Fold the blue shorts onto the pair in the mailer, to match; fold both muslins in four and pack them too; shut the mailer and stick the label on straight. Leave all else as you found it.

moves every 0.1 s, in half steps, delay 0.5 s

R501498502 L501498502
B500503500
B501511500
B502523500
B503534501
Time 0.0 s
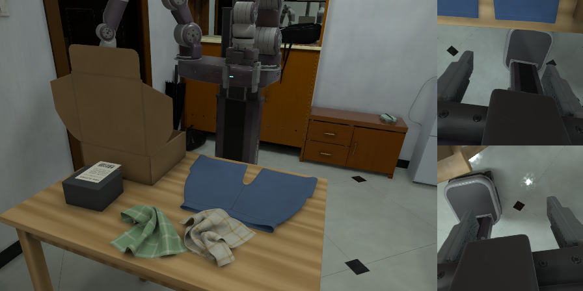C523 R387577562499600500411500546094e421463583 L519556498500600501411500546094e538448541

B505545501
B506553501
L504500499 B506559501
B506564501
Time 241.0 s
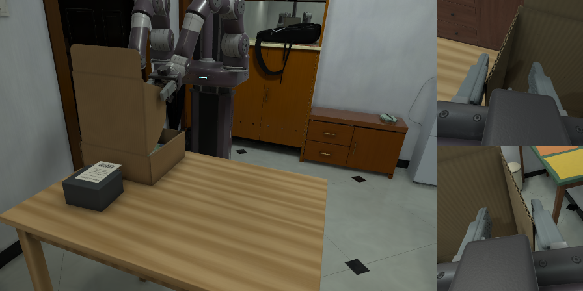C523 R396557489457526413410500544052e425490584 L452557468476526406403501525052e488486556

R501498502500500500497 L501498502500500500497
hold
R501498502500500500497 L501498502500500500497
hold
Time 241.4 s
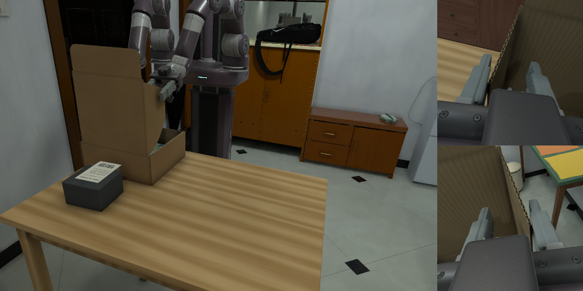C523 R396557489457526413410500544047e425489584 L452557468476526406403500525046e488486556

R500498503500500500497 L498498501500500500497
hold
R501498502500500500497 L500498503500500500497
R501498502
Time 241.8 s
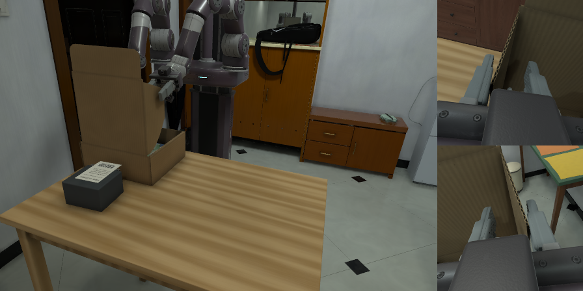C523 R396557489457526413410500544041e425489584 L452557468476526406403500525041e488486556

R501498502498500501497 L501498502500500500497
hold
R501498502500500500497 L500498503498500501497
hold
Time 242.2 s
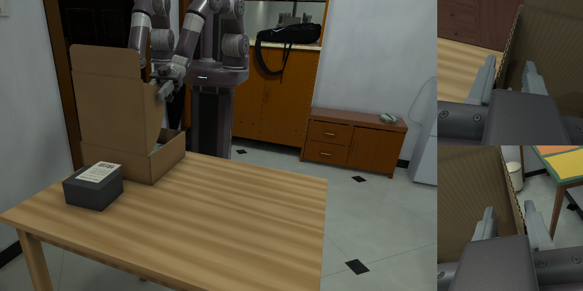C523 R396557489457526413410500544035e425489584 L452557468476526406403500525035e488486556

R501498502500500500497 L500498503500500500497
L501498502
R501498502500500500497 L501498502500500500497
hold
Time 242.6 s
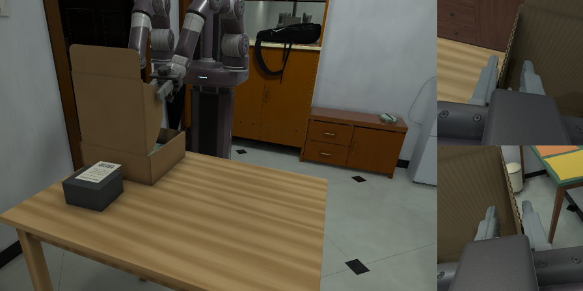C523 R396557489457526413410499544030e425490584 L452557468476526406403500525029e488486556

R500498503500500500497 L501498502500500500497
hold
R501498502500500500497 L500498503500498500497
hold
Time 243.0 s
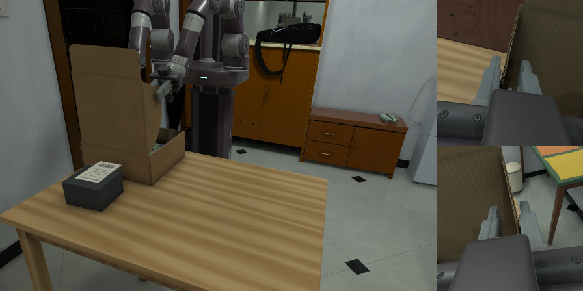C523 R396557489457526413410500544024e425489584 L452557468476526406403500525024e488486556

R501498502500500500497 L498498501500500500497
L501498502
R501498502500500500497 L501498502500500500497
hold
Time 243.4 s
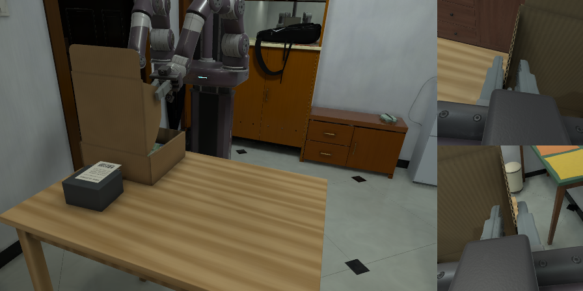C523 R396557489457526413410500544018e425489584 L452557468476526406403500525018e488486556

R500498503498500501497 L500498503498500501497
hold
R501500502500502500497 L501498502500500500497
hold
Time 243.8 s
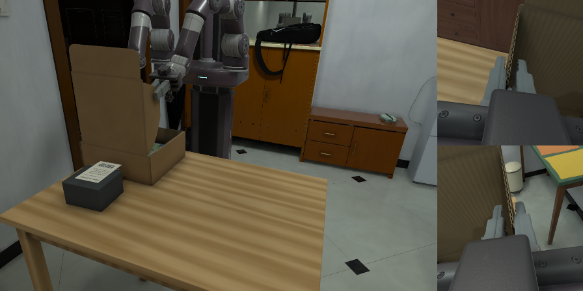C523 R396557489457526413410500544013e425489584 L452557468476526406403500525012e488486556

R501500502500500500500
hold
hold
hold
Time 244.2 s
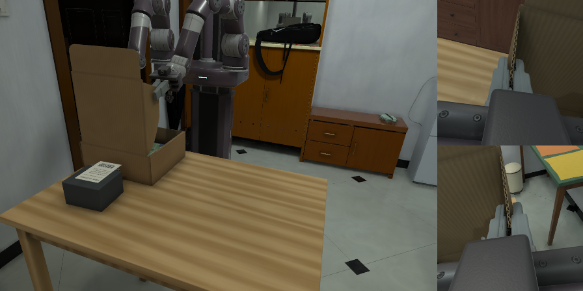C523 R396557489457526413410500544007e425489584 L452557468476525406403500525007e488486556

R506504513498500501500 L503502513498500501500
R510508523496500501500 L508508525497500503500
R510514531496500501500 L510512531497500503500
R510516531496500501500 L512514529497500503500
R512516529497500500500 L511516528498500501500
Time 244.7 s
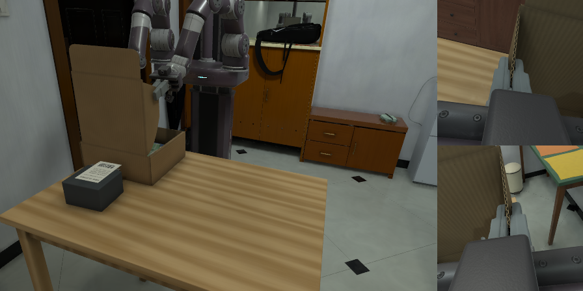C523 R396557489457526413410500544007e425490584 L452557468476526406403500525007e488486556

R511518528497500500500 L511518528498500501500
R512518526497500500500e505516509 L509518526498500501500e497506500
R512520526497500500500 L509520526498500501500
R509522526497498500500 L508522525498500501500
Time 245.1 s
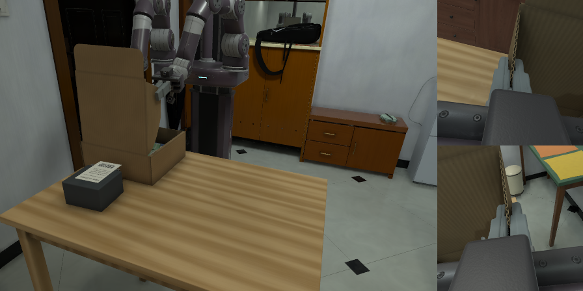C523 R398559493457522413410501545007e426491585 L453559472475522406403499525007e488488557

R508522525497498500500 L510522523498500501500
R510524523497500500500 L510524523500500503500
R510524523497500500500 L508526522500500503500
R510526523497500500500 L508528522498500501500
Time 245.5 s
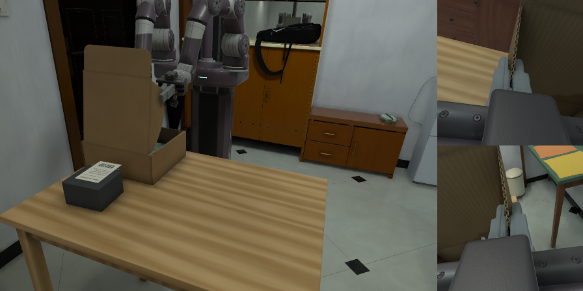C523 R400562499457519412410503544007e427493587 L456562478475518405403498525007e487490557

R510524521497500500500 L508526519498500501500
R506516513 L505518512
hold
hold
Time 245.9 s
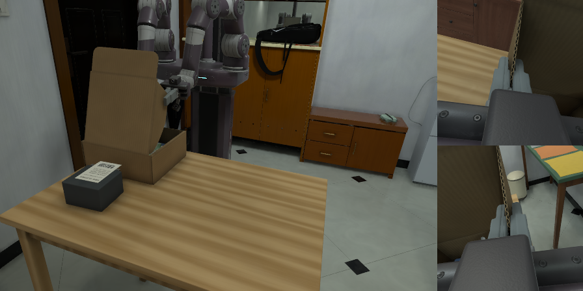C523 R401566504457515411410504544007e428497587 L457566483474514404403496525007e486494557

hold
R504512507500500500500 L502514506501502502500
R507522515498498501500 L506524513500502503500
R507526518496498501500 L507530518498500501500
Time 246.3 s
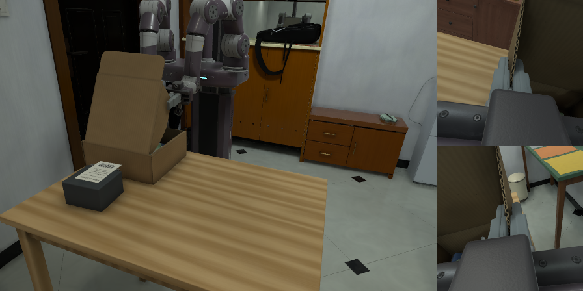C523 R403570507458513410410505543007e429500586 L458570486474512404403495525007e485497557

R507528518496500501500 L506530516498500501500
R507528518497500500500e504524480 L506530516498500501500
R507528515497498500500 L507532515500502503500
R507530515497498500500 L506532513500502503500
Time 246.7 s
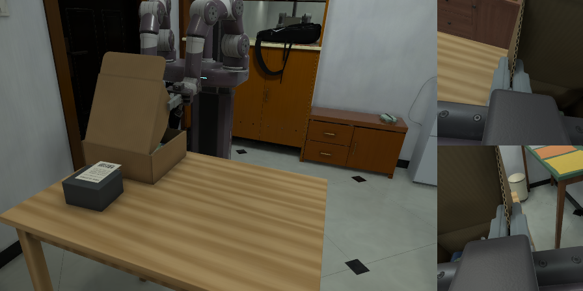C523 R403572508458511410410506543007e429502586 L459572488473510404404494526007e485499557

R506528513496498501500 L506532513498500501500
R506530513 L505532512498500501500
R506530513497500500500 L505532512498502501500
R506530510496500501500 L503532510497502503500
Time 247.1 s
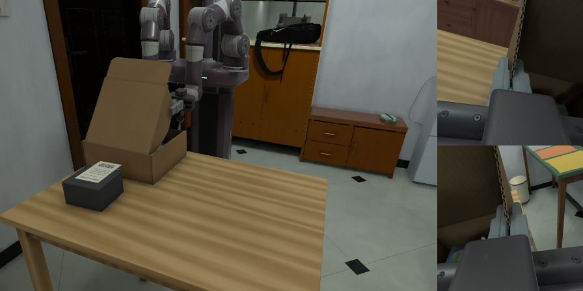C523 R405578512458507409410507542007e429507583 L460577491473507404404493527007e483506556

R506532510496498501500 L505534509
R505532509497498500500 L505534509500502503500
R502528509497498500500 L502532509500502503500
R502518506e500518482 L501520504e502522506
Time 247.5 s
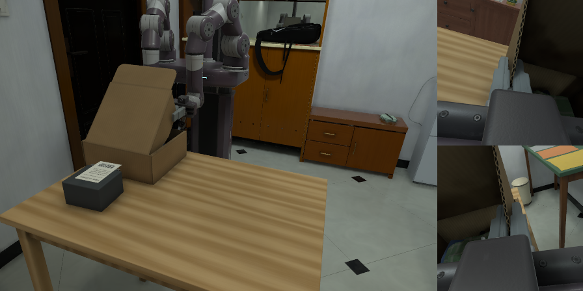C523 R405583514459504409409508541007e430513582 L461583494472503404404493528007e482512555

Re501502483 Le505506506
L501502502
hold
R501500502502500499506
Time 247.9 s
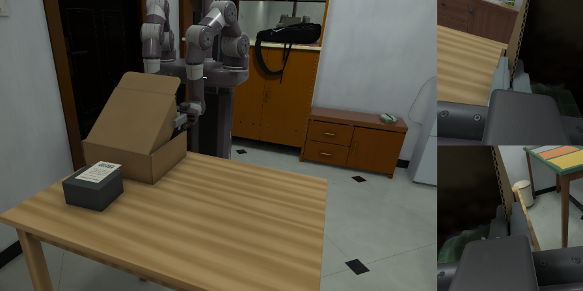C523 R406590516460500408409509540007e430523580 L462590496471499404405492529007e481522554

hold
R501498502500500500512
hold
R502496506503500500506
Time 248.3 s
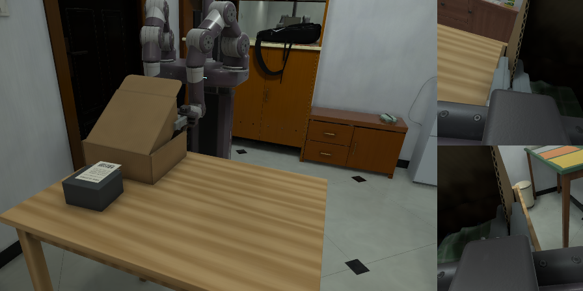C523 R406591516460499408409509540007e430524578 L462591496471499404405491529007e481523555

R512490529508498503500
R523486557514494504506
R526482567515492505500
R525480566516490507500
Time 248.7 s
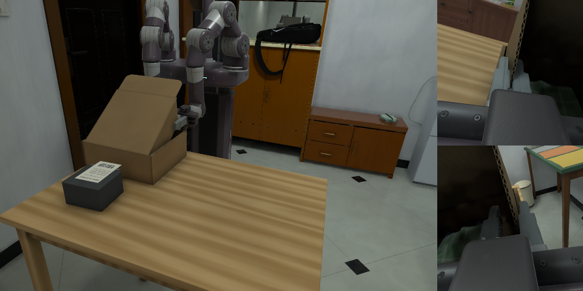C523 R407591516460500408409509540025e430524578 L462591496471499404405491529007e481523555

R519474550519488513500
R512468535521486519500
R507466526522484523500
R505466525524484524500
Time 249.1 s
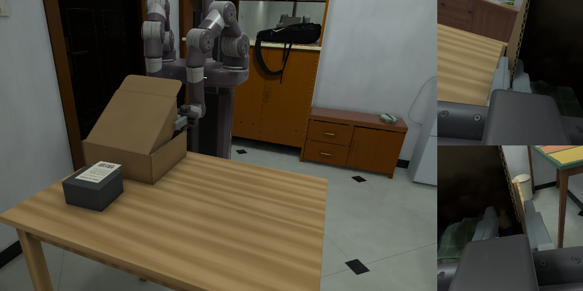C523 R410589526463507407407503537037e432516582 L462591496471499404405492529007e482523555

R508466525524484524500
R508466525522484523500
R507466526522484523500
R508466525522482523500
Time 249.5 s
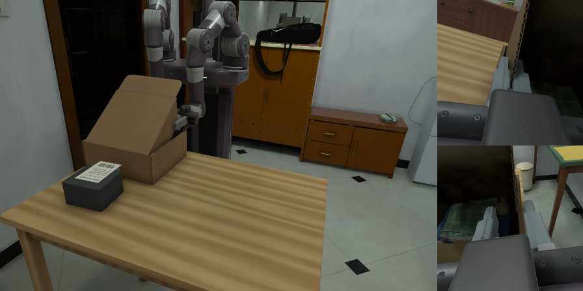C523 R413583535471518406405486527037e430504586 L462591496471499404405492529007e482523555

R509466516518482524500
R508466506515484527500
R508466501512486526500
R510468499512486526500
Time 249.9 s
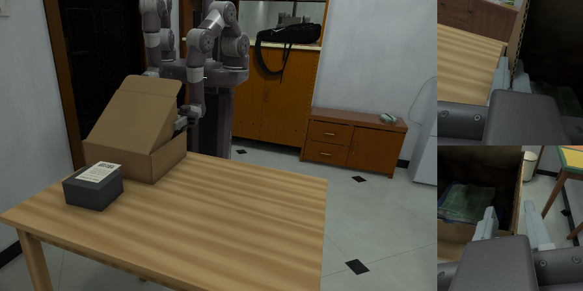C523 R414576540478530407406467512037e427490592 L462591496471499404405492529007e482523555

R511468501512484526500
R510468502512484526500
R510468502512486526500
R508468501512486526500
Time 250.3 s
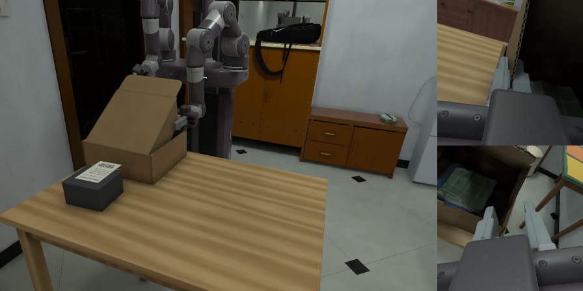C523 R416570542482537409413451497037e427481597 L462591496471499404405492529007e482523555

R508468501514484525500
R510468502514484525500
R510466502511486525500
R510468499511486525500
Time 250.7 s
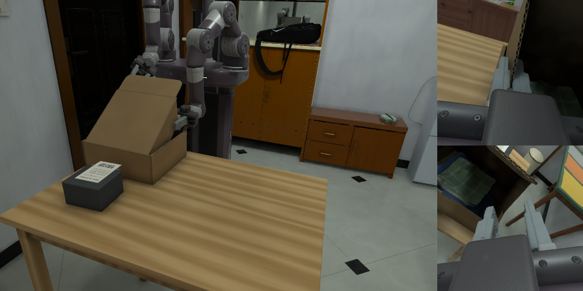C523 R418563543484543411427434482037e428470606 L462591496471499404405492529007e482523555

R516470481514488525500
R527468464515492524500
R533468456517492523500
R535468454517492523500
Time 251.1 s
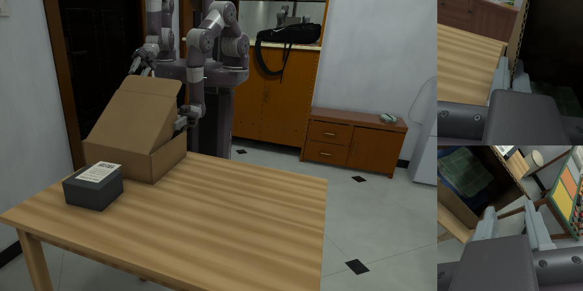C523 R420557543485548414442425469037e429464613 L462591496471499404405492529007e482523555

R535468454517492523500
R533472453515492521500
R525494447513496515500
R516518436511500509500
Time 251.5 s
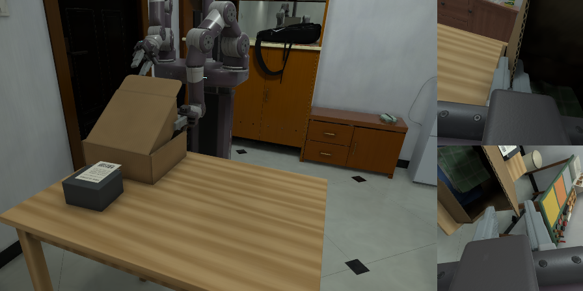C523 R425550536482555418461420455037e432458618 L462591496471500404405492529007e481523555

R511530430509500508500e519520415
R509530434508500506500
R506518461
R501506489
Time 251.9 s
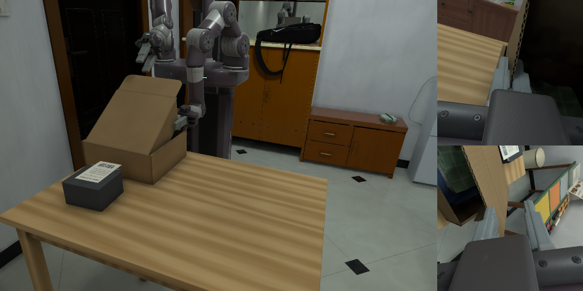C523 R431545527477560424474421445037e434455614 L462591496471500404405492529007e481523555

hold
hold
hold
L501500502500500500500
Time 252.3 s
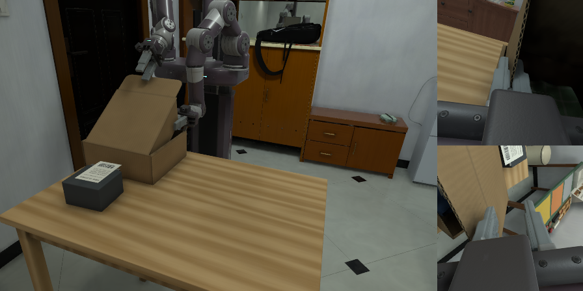C523 R434551512474565429478424439037e439459596 L462591496471500404405492529007e481523555

R501502504
R503508510
R506514516
R506516519
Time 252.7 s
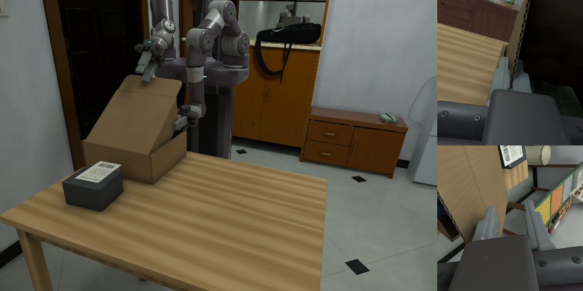C523 R433551513474565428478424439037e439460596 L462591496471500404405492529007e481523555

R504516517
R505516515
R506518513
R506520516
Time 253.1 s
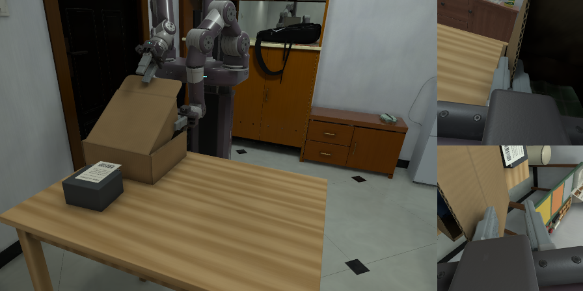C523 R434553514474564428478424440037e439460596 L462591496471499404405492529007e481523555

R505522515
R503526513
R502528509
R502528506
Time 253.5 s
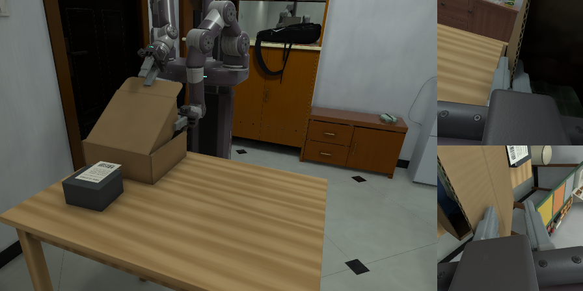C523 R435557517474564428478423440037e440462595 L462591496471499404405492529007e481524555

R502524506
hold
hold
L498496501
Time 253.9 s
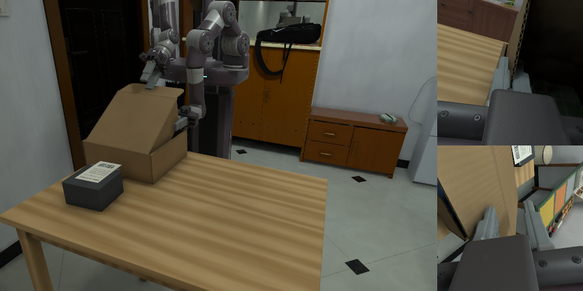C523 R436561518474564428478423440036e442464593 L462591496471499404405492529007e481524555

hold
R500510503503500500503 L500496500
R499518498 L503498500502502496500
R497524497500500500503 L504498499499506493500
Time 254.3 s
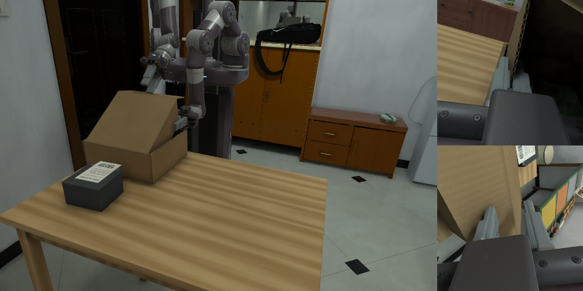C523 R436563519474564428478423440036e442465592 L462591496471499404405492529007e481524555

R497526497500500500500 L507498499499506493500
R497526497 L504496499500504494500
R495522494 L503496500
R495518491503500500500
R495518491
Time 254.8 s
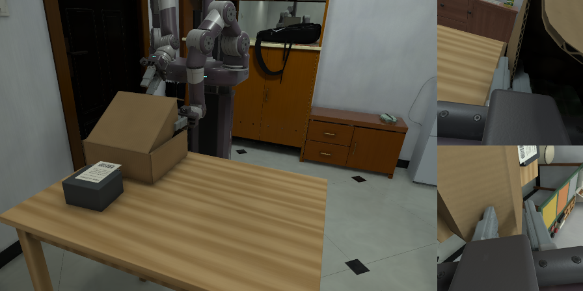C523 R435565518474564427478423441040e443467590 L462591496469499405405495531007e483524554

R494516490
R494514490
R494510487
R494508487
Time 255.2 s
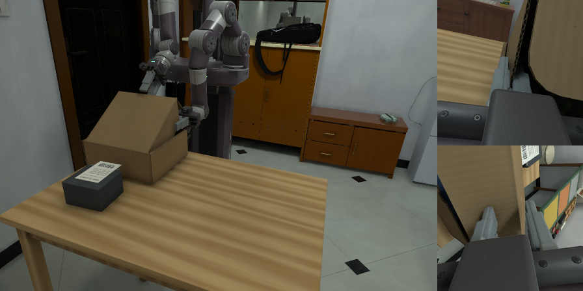C523 R435569516474564428478423440041e443470586 L463591495467499406406497533007e484524553

R495506491
R496506495
hold
hold
